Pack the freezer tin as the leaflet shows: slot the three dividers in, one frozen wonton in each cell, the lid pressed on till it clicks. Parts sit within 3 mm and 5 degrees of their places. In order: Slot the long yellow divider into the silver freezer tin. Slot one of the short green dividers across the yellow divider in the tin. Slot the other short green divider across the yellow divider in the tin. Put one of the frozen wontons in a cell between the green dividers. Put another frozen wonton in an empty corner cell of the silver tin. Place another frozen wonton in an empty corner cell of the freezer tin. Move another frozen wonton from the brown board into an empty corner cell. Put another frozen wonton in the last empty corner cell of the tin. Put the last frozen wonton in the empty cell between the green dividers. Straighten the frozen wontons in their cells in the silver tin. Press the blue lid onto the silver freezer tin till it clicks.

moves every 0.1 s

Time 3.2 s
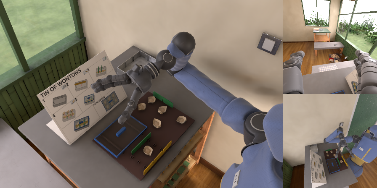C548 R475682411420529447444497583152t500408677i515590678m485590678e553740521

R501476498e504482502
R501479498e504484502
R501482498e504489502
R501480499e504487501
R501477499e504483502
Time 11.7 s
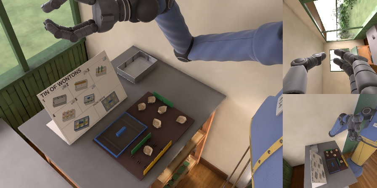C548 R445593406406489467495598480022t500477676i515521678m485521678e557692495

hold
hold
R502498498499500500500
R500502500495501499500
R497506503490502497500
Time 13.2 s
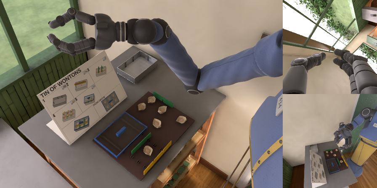C548 R440617422400496494503551414022t500477676i515521678m485521678e568720470

R502536516475509491500e519529464
R504539516474510491500e521529462
R506542516473511491500e522529460
R507546516472511491500e523527458
R510549515472512490500e524525456
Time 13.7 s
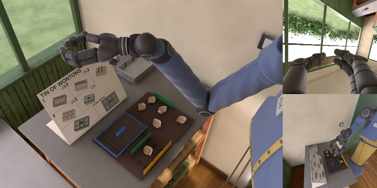C548 R442639431401511509492507401022t500477676i515521678m485521678e580735449

R513550514472513490500e525522457
R516552512472514490500e528519465
R519555511472514490500e530515478
R522557509473515489500e533508502
R525557508473516489500e533504511
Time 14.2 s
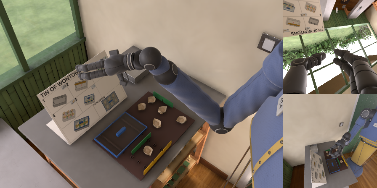C548 R452672438410539520463456418022t500477676i515522678m485522678e595745432

R529562504472517488500
R531559503474517488500
R533556499475516488500
R535556491475517488500
R536552490476518488500
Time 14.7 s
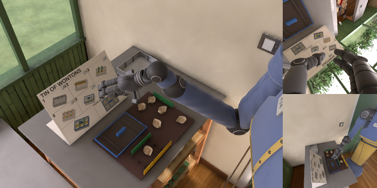C548 R471706439428566520432437464022t500477676i515521678m485522678e615748432

R538551492477517488500
R540549488478517488500
R541546486479518487500
R541542485480517487500
R540539483481517488500
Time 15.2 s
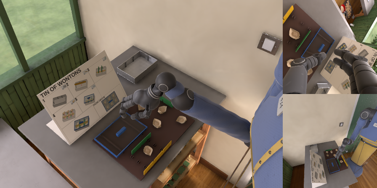C548 R493733432449586508416448514022t500477676i515522678m485522678e631751414

R539535481482517488500
R539531481483516488500
R538528481485515489500
R536525481486514489500
R533521482487513489500
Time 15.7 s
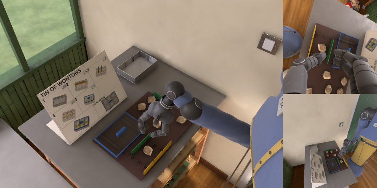C548 R514750421467594493418475551022t500477676i515522678m485522678e645750399

R530518482489512490500
R528516483490511491500
R525512485491510492500e514497496
R515506490495506495500e509499507
R505501497e502500506
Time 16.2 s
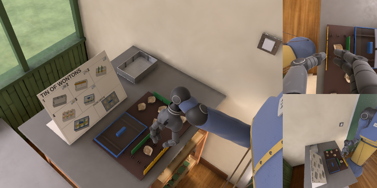C548 R526757414477596483426494567022t500477676i515522678m485522678e653748394

Re498501501
hold
hold
hold
hold
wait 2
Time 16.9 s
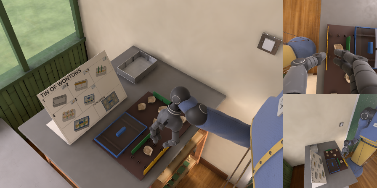C548 R526757414477596483425494566022t500477676i515522678m485522678e653749394

R500500499
hold
hold
hold
R501504497
R500511494e504498494
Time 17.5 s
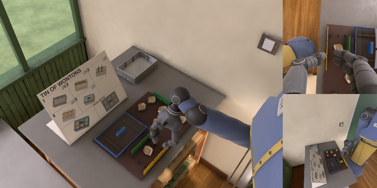C548 R526758414477596483425494566022t500477676i515522678m485522678e653748394

R499520490e507498496
R499528488500500500500e509498498
R498530489e506498497
R497527491e502499500
R497521493e500500498
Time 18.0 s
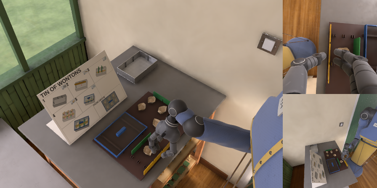C548 R525773409478596483425495566022t500477676i515522678m485522678e656748393

R497516495e498500498
R498510496e497500502
R499505497e498501504
R500502499e499501503
Re499500501
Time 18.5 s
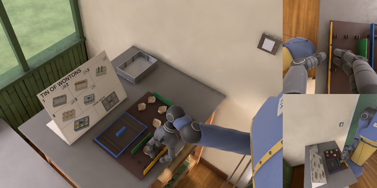C548 R523779408477596483425494566022t500477676i515522678m485522678e656748394

hold
hold
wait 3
Rt500504500i500496500m500496500
hold
Rt500504500i500496500m500496500
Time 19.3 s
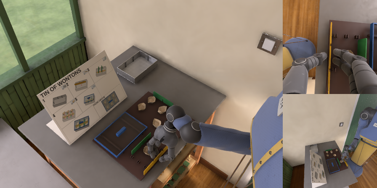C548 R523779408477596483425494566017t500480676i515519678m485519678e656748394

Rt500504500i500496500m500496500
Rt500504500i500496500m500496500
Rt500504500i500496500m500496500
Rt500504500i500496500m500496500
Rt500504500i500496500m500496500
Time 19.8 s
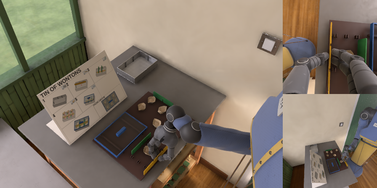C548 R523779408477596483425494566004t500486676i515513678m485513678e656748394

Rt500504500i500496500m500496500
Rt500504500i500496500m500496500
Rt500501500i500499500m500499500
Rt500507497i500495498m500495498
Rt500513493i500490495m500490495
Rt500518490i500486493m500486493
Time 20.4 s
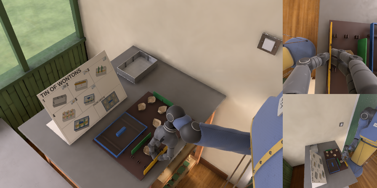C548 R523779408477596483425494566000t500490676i515510677m485510677e656748394

Rt500517491
R501495499t500517492
R501489499
R501479499
R501467499
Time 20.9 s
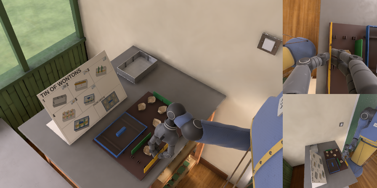C548 R523772408477596483426494566000t500490676i515510677m485510677e656748400

R501460508
R501459523501500502500
R501468539502500504500
R502484550503501504500
R502494556504501504500e495501498
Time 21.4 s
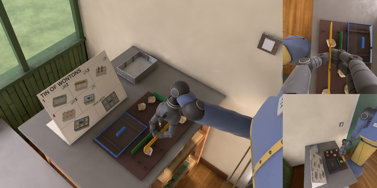C548 R524757428472595487427488567000t500490676i515510677m485510677e652748412

R502496559505501505500e493502497
R501497561505502505500
R500497561505502504500
R499497560505501503500
R498498561505501503500
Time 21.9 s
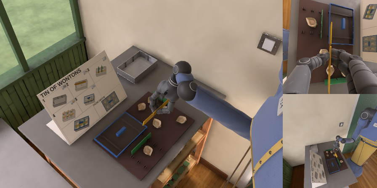C548 R524755461464593493429477567000t500490676i515510677m485510677e642750409

R497499561504501502500e470502511
R496499561503501501500e468501518
R494499561503501501500e466500522
R492500560e464498525
R490500559e463496530
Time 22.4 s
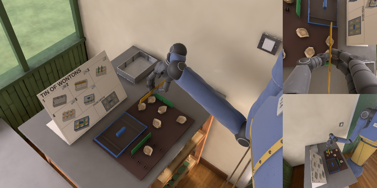C548 R521755495461592496430473567000t500490676i515510677m485510677e623750418

R489500559501501499500
R487501559499501498500
R485502559499500497500e453488531
R483503558498500496500e450486530
R480503557498500495500e453482536
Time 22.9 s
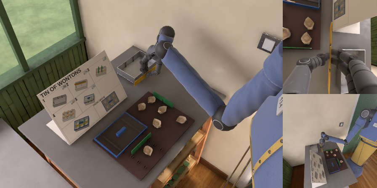C548 R512757528466594492429480568000t500490676i515510677m485510677e600745435

R479503557497500495500e457477543
R480503557497500495500e460473547
R481503555497500495500e462470546
R481503552498500496500e463468543
R484504544499500497500
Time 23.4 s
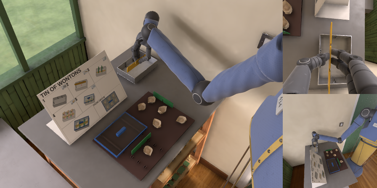C548 R503760556474595485427491568000t500490676i515510677m485510677e579730460

R488508533499500497500
R493511520
R497510508
R499507500501500500500
R500502498
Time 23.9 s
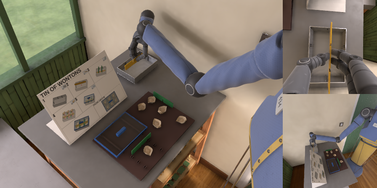C548 R499765567477596482427495568000t500490676i515510677m485510677e571723467

R501499499
hold
hold
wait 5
R501497499
hold
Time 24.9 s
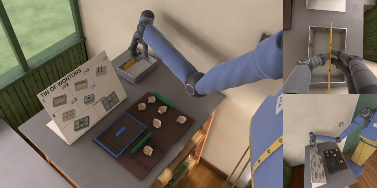C548 R499765567477596483427494568000t500490676i515510677m485510677e571723467

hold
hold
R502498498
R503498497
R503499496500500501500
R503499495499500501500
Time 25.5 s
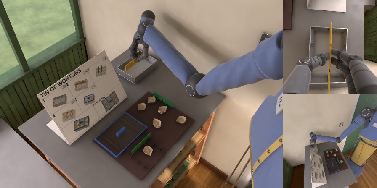C548 R500766566476596483427494568000t500490676i515510677m485510677e572724466

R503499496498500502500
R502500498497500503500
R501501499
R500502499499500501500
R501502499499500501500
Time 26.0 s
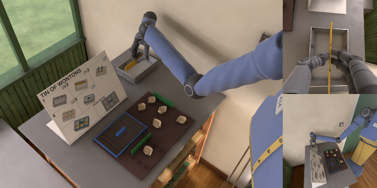C548 R500767565473594479427494568000t500490676i515510677m485510677e570724465

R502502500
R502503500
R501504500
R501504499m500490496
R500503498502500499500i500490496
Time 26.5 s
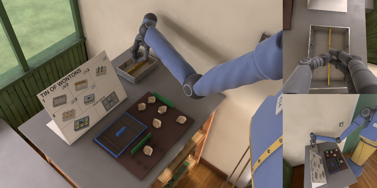C548 R500770566473594479427494568000t500496673i515506675m485506676e569723465

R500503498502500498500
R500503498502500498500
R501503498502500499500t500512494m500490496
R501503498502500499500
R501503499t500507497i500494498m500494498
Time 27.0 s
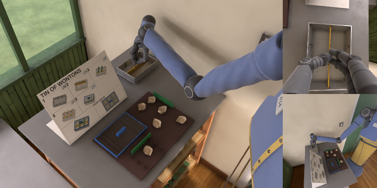C548 R500773565476595482427494568000t500495674i515505676m485505676e570724463

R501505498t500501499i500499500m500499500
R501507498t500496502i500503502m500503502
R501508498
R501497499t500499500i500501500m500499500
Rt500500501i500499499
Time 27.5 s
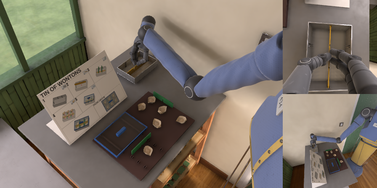C548 R500773566476595482427494568000t500493674i515507677m485509678e570724463

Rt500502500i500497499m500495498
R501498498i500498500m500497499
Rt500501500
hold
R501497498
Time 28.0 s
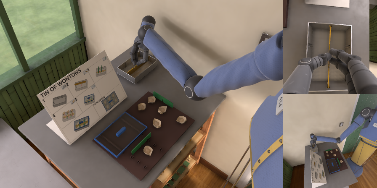C548 R500773565476595482427494568000t500494675i515507677m485509677e570724463

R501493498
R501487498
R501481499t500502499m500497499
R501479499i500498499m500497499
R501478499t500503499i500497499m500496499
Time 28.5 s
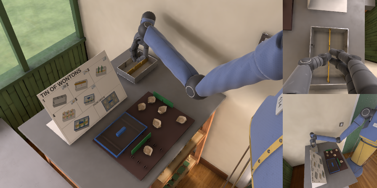C548 R500765565476595482427494568000t500494675i515507677m485507677e572725465

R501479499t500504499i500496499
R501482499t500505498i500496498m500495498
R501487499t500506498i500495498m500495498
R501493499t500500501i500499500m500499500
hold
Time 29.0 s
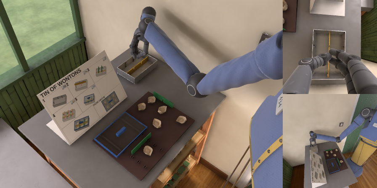C548 R500759565476595482427494568000t500494676i515507678m485507678e573724467

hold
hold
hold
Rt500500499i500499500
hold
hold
